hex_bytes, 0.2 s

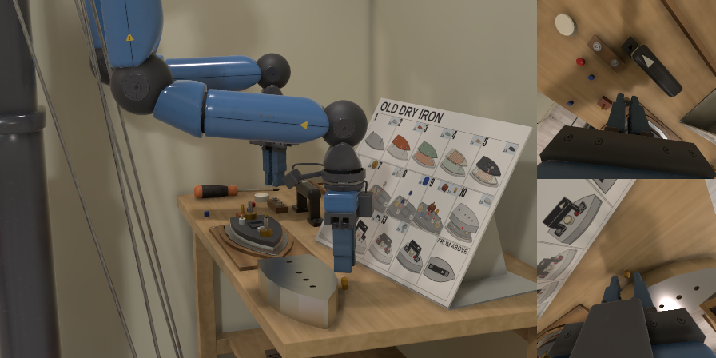R 110 448 1377, 0 100 0, -22 0 -98, 26. L 2 409 1820, 0 100 1, 74 0 -67, 12. Base. Camera 1296, -1 22 98, 100 3 0

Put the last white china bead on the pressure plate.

800800800800800800B9C6119617AD7F57F181CFFF800800800
